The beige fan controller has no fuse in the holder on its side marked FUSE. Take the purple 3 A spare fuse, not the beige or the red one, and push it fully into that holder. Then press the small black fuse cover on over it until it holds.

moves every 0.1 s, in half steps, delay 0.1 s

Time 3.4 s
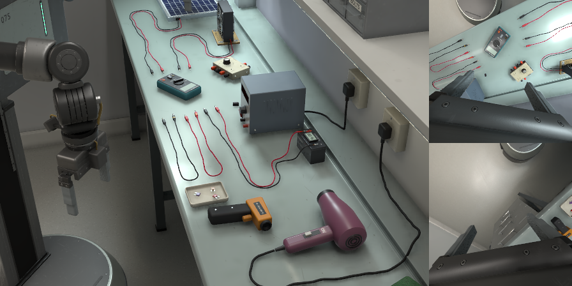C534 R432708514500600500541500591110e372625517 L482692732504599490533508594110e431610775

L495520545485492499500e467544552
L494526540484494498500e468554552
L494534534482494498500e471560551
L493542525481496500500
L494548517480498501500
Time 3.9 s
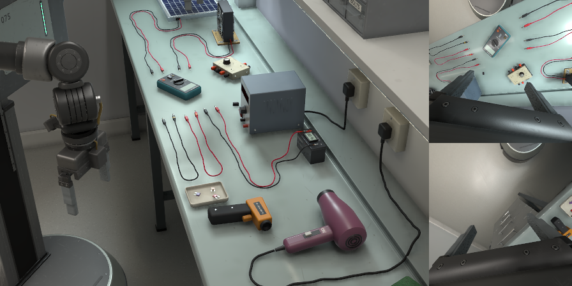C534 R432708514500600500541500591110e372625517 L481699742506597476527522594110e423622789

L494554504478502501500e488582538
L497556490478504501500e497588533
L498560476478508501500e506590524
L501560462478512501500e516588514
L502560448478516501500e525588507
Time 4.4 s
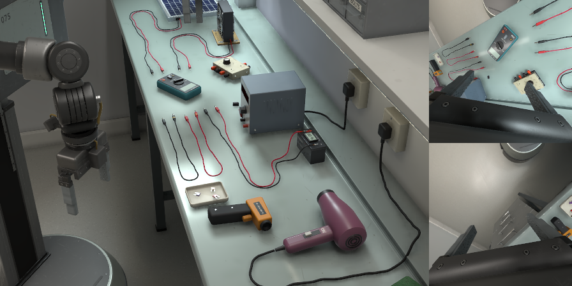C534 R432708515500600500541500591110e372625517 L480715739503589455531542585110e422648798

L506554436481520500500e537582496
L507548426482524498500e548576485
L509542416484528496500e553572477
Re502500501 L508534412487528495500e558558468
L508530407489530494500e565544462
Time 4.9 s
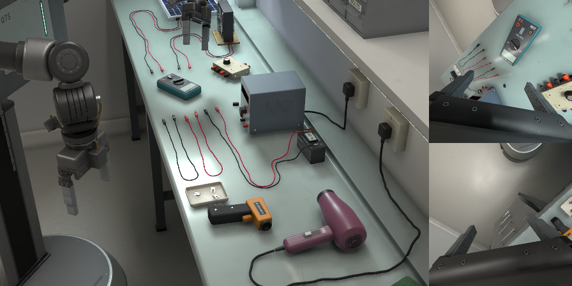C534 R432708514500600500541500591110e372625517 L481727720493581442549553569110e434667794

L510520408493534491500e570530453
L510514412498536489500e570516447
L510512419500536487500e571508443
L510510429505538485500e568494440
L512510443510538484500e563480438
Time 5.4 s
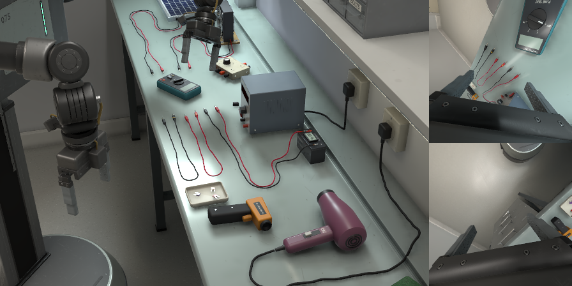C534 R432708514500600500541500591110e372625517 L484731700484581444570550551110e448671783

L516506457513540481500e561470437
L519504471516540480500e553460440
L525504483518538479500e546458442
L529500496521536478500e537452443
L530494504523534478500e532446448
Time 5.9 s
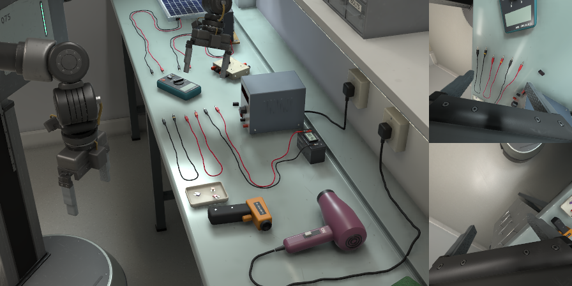C534 R432708514500600500541500591110e372625517 L489733691481590461591531527110e463663767

L533490514524532481500e526446452
L536484517524530481500e521446454
L535480521521526482500e512442460
L534478523521522484500e508446467
L532476524520518486500e504452470
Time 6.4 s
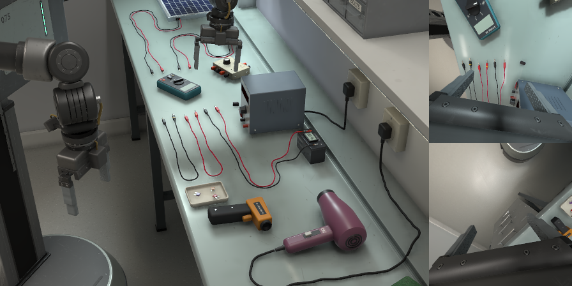C534 R432708514500600500541500591110e372625517 L499729696491599486599510504110e469647754

L528476523517516487500e503460473
L524478521515512488500e501466479
L519480519512510491500e500472483
L514484514510508495500e498476487
L509490510508504496500
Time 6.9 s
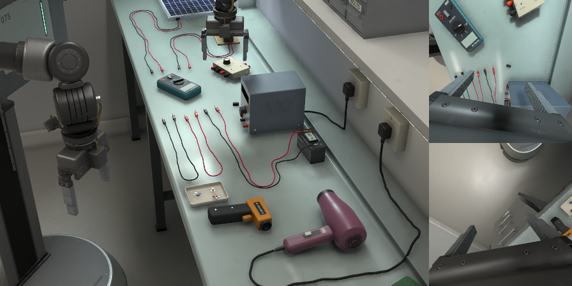C534 R432708514500600500541500591110e372625517 L504723701499600498600501494110e469638748

L505494504
hold
hold
hold
R504502506500490500490 L501510498498500499491
R512508515500476500464 L502522494496500499464
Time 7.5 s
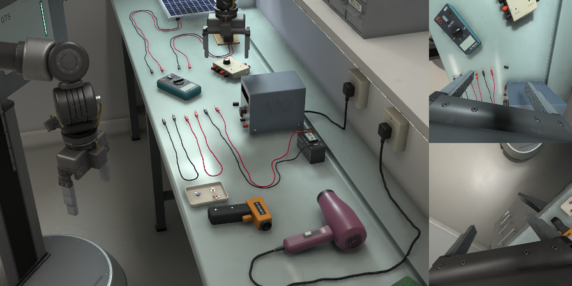C534 R432708514500600500541500591110e372625517 L505723701500600500600500493110e469637748

R524516528500454500500 L506546489494500500500
R535520540500438500460 L510564484493500502460
R539524546500426500461 L511574483491498501460
R541524546500422500460 L511570483489498500465
R539526546500422500473 L507554487
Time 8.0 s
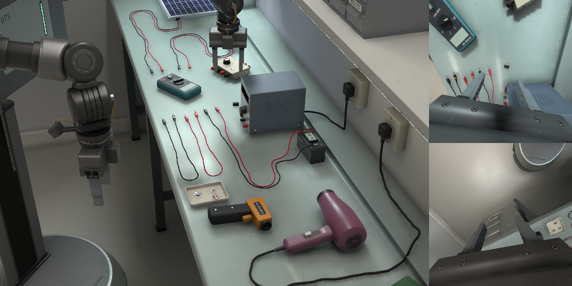C534 R439712522500600500499500600056e379626520 L507735698499600495600500494058e472645747

R538526548500422500500 L503534491496500499500
R538524548500422500500 L502514494
R538524548500422500500e542522524 L501504498498500499500
R540526548501422498500
R541526546501420498500
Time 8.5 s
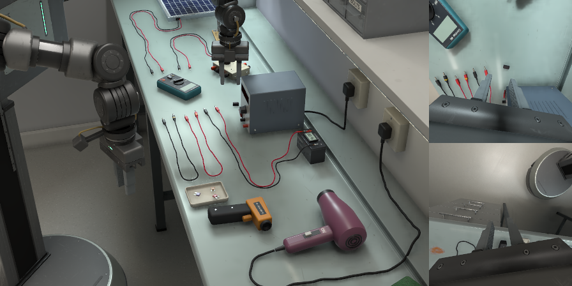C534 R449719534499600500435500576029e391628528 L508743696500600491600500494038e473650747

R541524546500420500500e544522533
R540524548500422500500e545524535
R540526548500422500500e542524536
R539526546500422500500e541520540
R541526546500420500500e540518544
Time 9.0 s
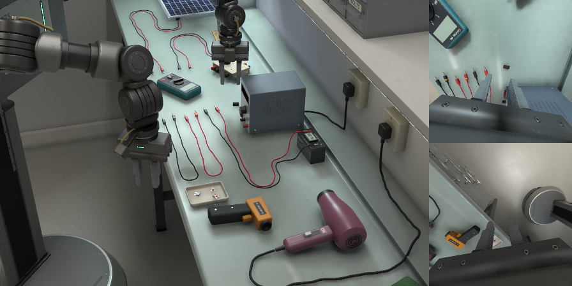C534 R459725546500600500401500516029e402634536 L508743696500600491600500494038e473651747

R541524546501422498500e540522544
R540524548501420498500e537522545
R540526548500420500500e536528547
R541526546500420500500e537528551
R540526548500422500500e535528555
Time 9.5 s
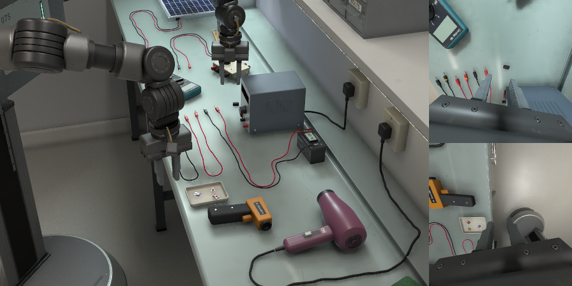C534 R470732558500600500414500448029e412640548 L508743696500600491600500494038e473651747

R539524546501424498500e532526554
R536522543501428498500e529530551
R527516531500446500500e521524542
R516512521500464500500e513516528
R509506510499482497500
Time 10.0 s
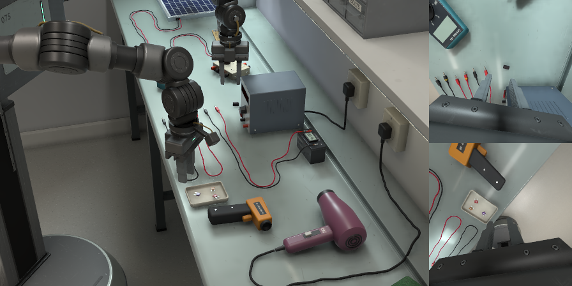C534 R480738570499600500464500407029e421648563 L508743696500600491600500494038e473651747

hold
R500498500500500500500 L498498499
hold
hold
hold
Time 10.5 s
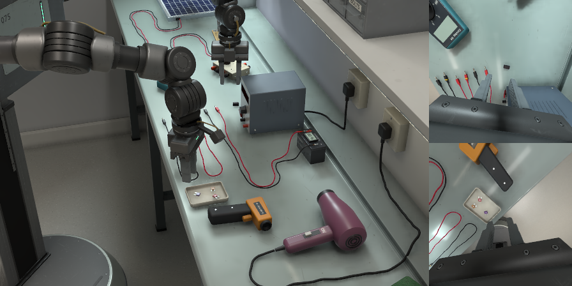C534 R480739571500600500469500405029e421648564 L508743696500600491600500494038e473651747

hold
R501508504 L502506501e501496496
R506520513500502500500 L504514499
R513542524500506500500 L509528499500498500500
R520558533500508500500 L512542502
R523566538500508500500e520570550 L516550504500496500500
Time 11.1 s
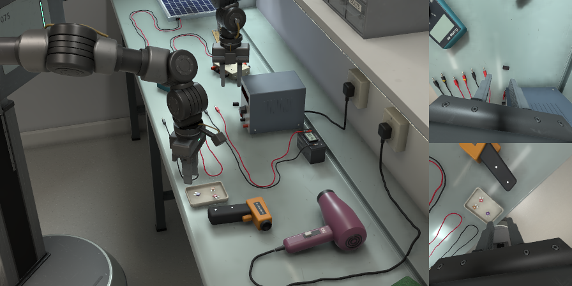C534 R482744574500600500466500406029e423655569 L509747696500600491600500495038e474653745

R523564538501508498500e515574552 L516548502
R517550529501506498500e512556545 L511536500
R510530519 L506520500
R504514508
R501502504500502500500 L500500500
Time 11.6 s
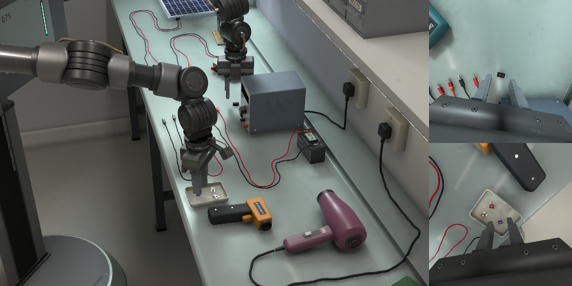C534 R486757581500600500462500408029e426666578 L512756697499600491600500496038e475658743

hold
hold
R499500497
hold
hold
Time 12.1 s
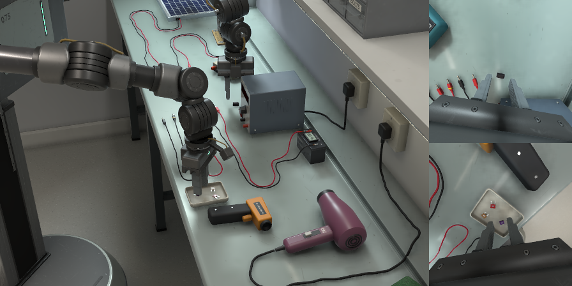C534 R487757581500600500461500408029e426667579 L512756697500600491600500496038e475658743

R500500500
hold
hold
hold
R500506500500494500490 L499506497500500500490
R501514498498490499489 L499514497500500500488
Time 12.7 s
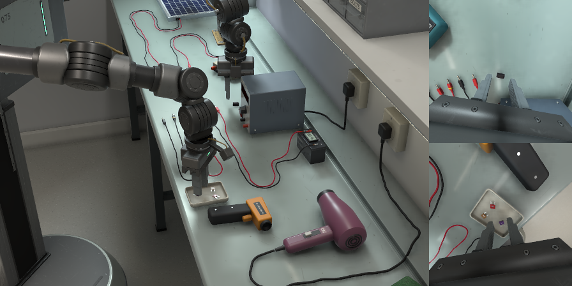C534 R487757581500600500461500408029e426667579 L512756697500600491600500496038e475658743

R501518498498492499500 L499518497
R502518501500496500500 L500520500
R500518500 L500518500
R500516500 L500514500
R500508500 L500508500
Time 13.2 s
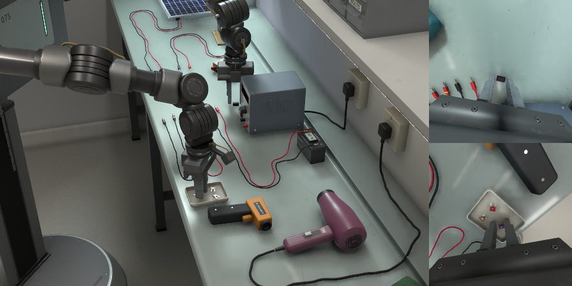C534 R487761581500600500466500406018e426670581 L512761696500600491600500496026e476660742

hold
hold
R500506500500500500483 L500500500500500500474
hold
hold
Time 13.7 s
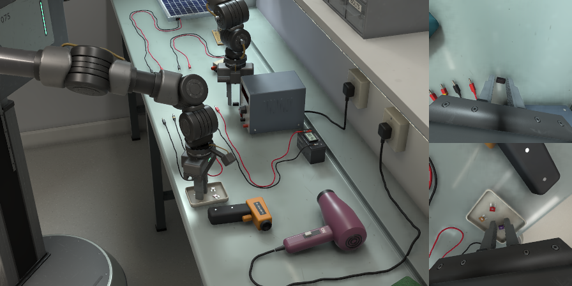C534 R487762581500600500466500406018e426671581 L512762696500600491600500496023e476661741

hold
hold
hold
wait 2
R500496500 L501490498
R500482500 L501476498
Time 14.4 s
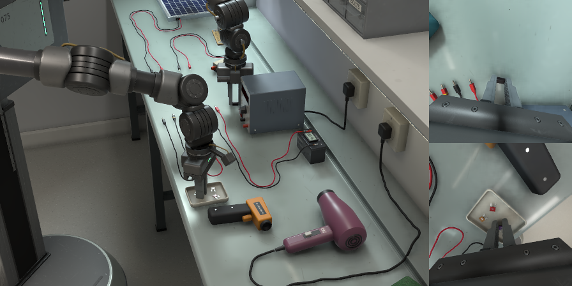C534 R487762581500600500466500406010e426671581 L512762696500600491600500496018e476661742

R501454498 L496452499500502500500
R496430499503496499500 L484436498502506501500
R491414497510486491500 L448438492502518501500e488454521
R486410493519476481500 L413450482502532501500
R483420489529466472500 L398466457502544501500
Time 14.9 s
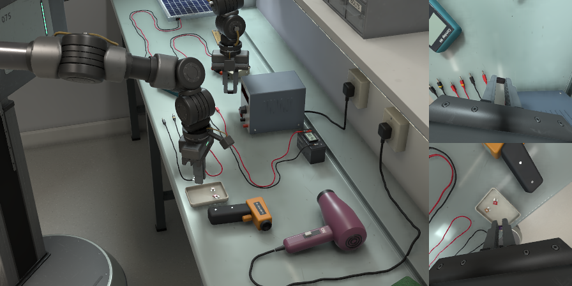C534 R486747581504600504472505404010e425660573 L505749695499600492599500488018e474654745

R480434491535458468500 L404480430502550501500
R480444491538456465500 L431494401502550501500e523486425
R480448491536456464500 L461504384502548501500e528488391
R478450490535458462500 L477506375499546502500
R478448490533460461500 L480506372499544502500
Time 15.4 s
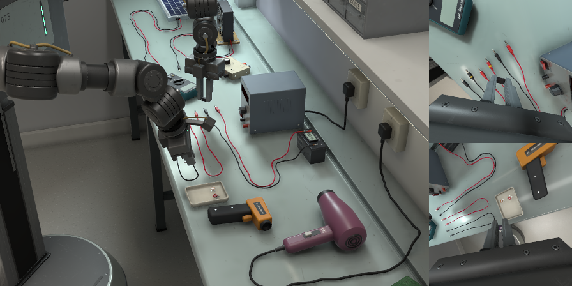C534 R481731579525589537513534407010e408650538 L488746673496600495585500448018e477649733

R476448491532462458500 L479506374500544500500
R474446491531462454500 L479506376500544500500
R474444489530466451500 L479506376498544499500e492502374
R475444487529470449500 L479506374497544501500e483500375
R475444487527474448500 L481506374497544501500e474506372
